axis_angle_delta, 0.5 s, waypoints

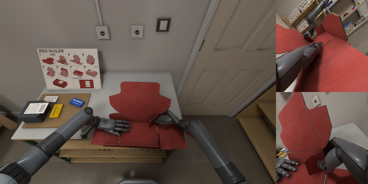R 478 -114 848, 2 89 -46, 100 1 5, 21, tips 17 32 122, 26 69 124, 6 70 124, -15 69 121. L 432 142 758, 1 -32 -95, 0 95 -32, 28, tips 58 -103 74, 33 -143 95, 6 -153 101, -22 -145 97. Base. Head 0 50. Camera 124 0 1517, 65 0 -76, 0 -100 0

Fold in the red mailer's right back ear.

right position: 0.2 0.5 -0.2; rotation: 0.39 0.83 -0.40 1.2; gripper: 2.1; thumb: 0.0 0.0 0.0; index: 0.0 0.1 -0.1; middle: 0.0 0.0 0.0; ring: 0.0 0.2 0.0
left position: -0.2 0.4 -1.3; rotation: 0.97 0.23 -0.01 4.5; gripper: 1.4; thumb: 0.0 0.0 0.0; index: 0.0 0.0 0.2; middle: 0.0 2.2 1.9; ring: 0.0 0.1 0.1
base: 0.0 0.0 0.0
head: -0.1 -0.1
